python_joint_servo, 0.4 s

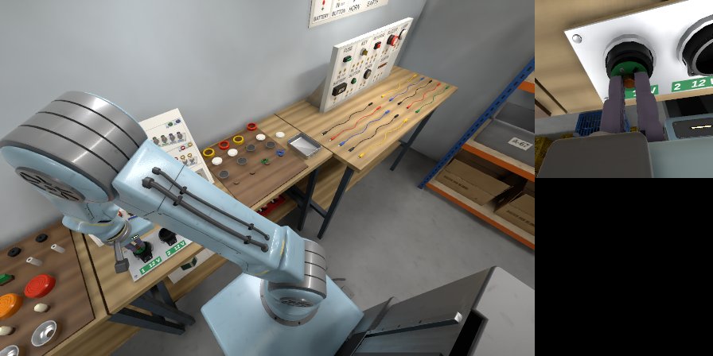R joints -42 35 -8 113 -1 37 19, 434 277 858, 0 -1 -100, 0 -100 1, 10. Torso joints 484. Base. Camera -2 135 1467, 49 -41 -77, -65 -76 0
arm.servo_j([-0.740, 0.615, -0.135, 1.979, -0.025, 0.653, 0.336])
arm.gripper.move(0.010)
torso.move(0.484)
base.move(0.000, 0.000, 0.000)

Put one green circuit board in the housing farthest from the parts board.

arm.servo_j([-0.737, 0.624, -0.133, 1.980, -0.020, 0.642, 0.335])
arm.gripper.move(0.000)
